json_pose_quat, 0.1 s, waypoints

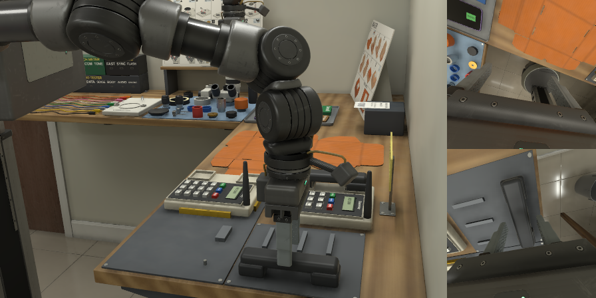R 668 -364 855, 0 0 -100, -15 -99 0, 56. L 494 396 1029, 0 0 -100, 0 -100 0, 110. Base. Camera 691 -1047 1240, -16 94 -31, 99 15 -5
{"right": {"position": [0.668, -0.364, 0.855], "rotation": [0.000, -0.997, 0.075, 0.001], "gripper": 0.056}, "left": {"position": [0.494, 0.396, 1.029], "rotation": [0.000, 1.000, 0.000, 0.000], "gripper": 0.110}, "base": [0.000, 0.000, 0.000]}

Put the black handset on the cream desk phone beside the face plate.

{"right": {"position": [0.668, -0.364, 0.841], "rotation": [0.001, -0.997, 0.071, 0.000]}, "left": {"position": [0.495, 0.395, 1.029]}, "base": [0.001, 0.000, 0.001]}
